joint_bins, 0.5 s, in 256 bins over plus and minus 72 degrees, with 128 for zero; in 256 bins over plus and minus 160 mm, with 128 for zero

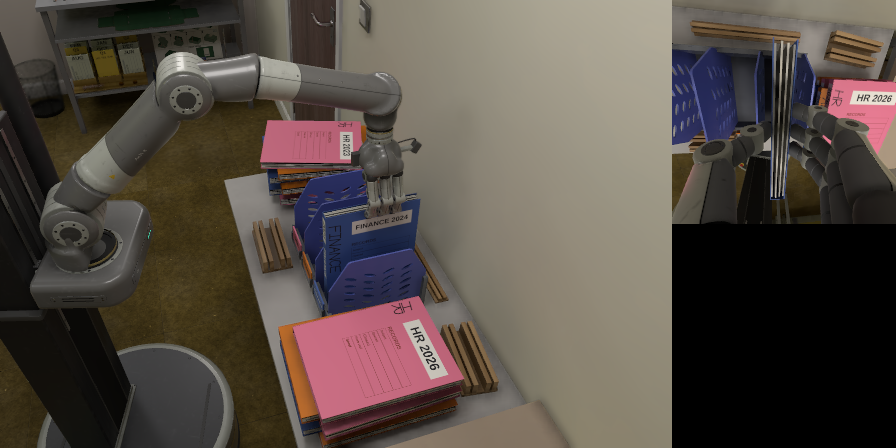R joints -10 39 2 66 -33 88 62, 723 100 323, 3 -10 -99, 27 -96 11, 20, tips 0 -27 176, 30 16 178, 0 16 177, -30 16 178. Torso joints 732. Base. Camera 578 -915 1181, 3 74 -67, 100 -4 1

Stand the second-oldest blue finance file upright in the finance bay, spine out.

128 129 128 128 127 128 127 9 128 127 129 128 130 129 128 128 128 128 128 128 128 128 128 128
